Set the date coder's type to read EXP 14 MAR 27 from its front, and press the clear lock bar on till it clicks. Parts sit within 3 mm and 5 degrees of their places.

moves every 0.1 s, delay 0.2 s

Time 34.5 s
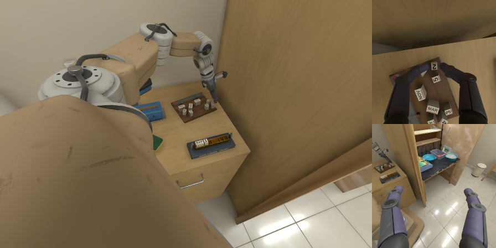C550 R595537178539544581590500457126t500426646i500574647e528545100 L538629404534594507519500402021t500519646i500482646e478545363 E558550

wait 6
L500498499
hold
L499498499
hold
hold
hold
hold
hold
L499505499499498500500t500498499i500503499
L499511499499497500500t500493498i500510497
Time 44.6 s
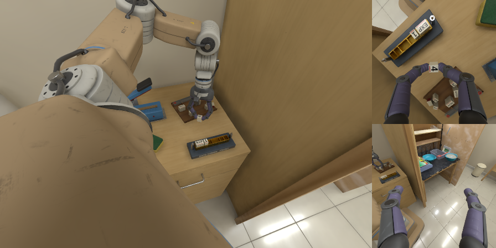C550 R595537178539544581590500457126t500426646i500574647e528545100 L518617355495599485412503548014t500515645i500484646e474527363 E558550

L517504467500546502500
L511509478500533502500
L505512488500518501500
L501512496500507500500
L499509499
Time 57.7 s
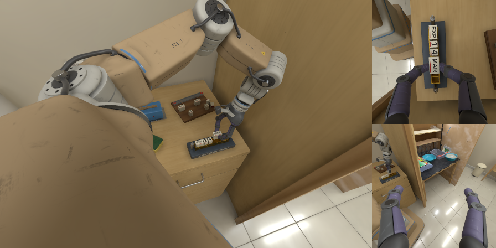C550 R594537178539544581590500457126t500426646i500574647e527544101 L534624342467594490471500596014t500516645i500485646e512529346 E558550

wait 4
L499503500
L500506500
L500508500
L499507500
L499505500
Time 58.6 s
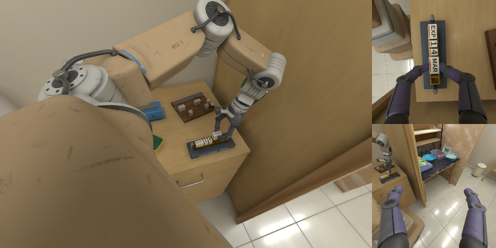C550 R594537178539544581590500457126t500426646i500574647e527544101 L535625342467594490471500596014t500516645i500485646e512530346 E558550

L499503500
hold
hold
hold
hold
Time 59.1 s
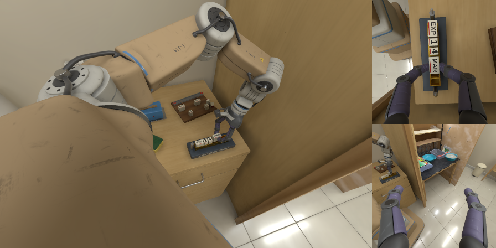C550 R594537178539544581590500457126t500426646i500574647e527544101 L535628342467594490471500596014t500516645i500485646e513532346 E558550

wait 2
L498500500500499500500
L498501500
L499503500
L499503500
L498503500
L498503500
L499504500
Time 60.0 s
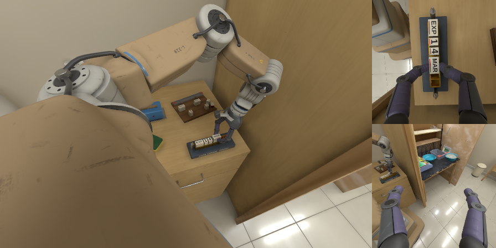C550 R594537178539544581590500457126t500426646i500574647e527544101 L535630342467594490471500596014t500516645i500485646e513533346 E558550

L499504500
L499504500
hold
L499501500
hold
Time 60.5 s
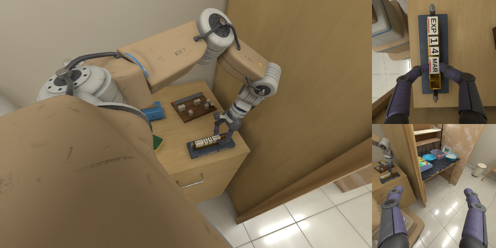C550 R594537178539544581590500457126t500426646i500574647e527544101 L535632342467594490471500596014t500516645i500485646e513535345 E558550

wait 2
Lt500493497i500510496
Lt500499500i500501500
Lt500502500i500498500
Lt500504500i500496500
L498498500
L498495500
L499486501i500497500
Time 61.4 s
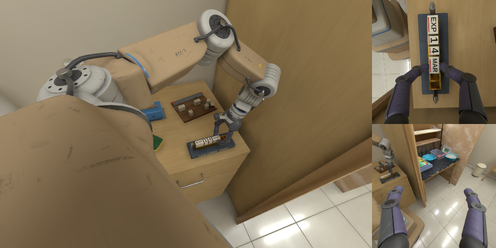C550 R594537178539544581590500457126t500426646i500574647e527544101 L535632342467594490471500596020t500519645i500483646e514535345 E558550

L499478502499503499500t500501500
L497474510496518493500i500498500
L496474520492534487500t500501501
L496480531492543485500
L496486539494545485500i500499500e468487517
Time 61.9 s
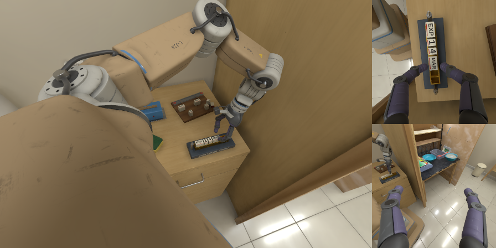C550 R594537178539544581590500457126t500426646i500574647e527544101 L534625344470595491481503598026t500521645i500479646e510529348 E558550

L496493545497545487500e469499517
L496497550500547487500e470506516
L496500552503547489500e473507513
L496500553506547490500e473510512
L496500553509547492500e476512510
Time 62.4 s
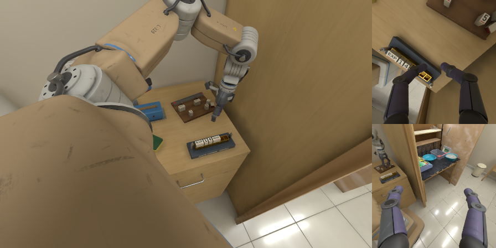C550 R595537178539544581590500457126t500426646i500574647e528545101 L534619367493600500566505575028t500522646i500478646e490525358 E558550

L496501554512547494500e480513508
L496502552514547497500e486509505
L497504549516545499500e489511504
L497507545517543501500e489514504
L497509537516538503500e492513503
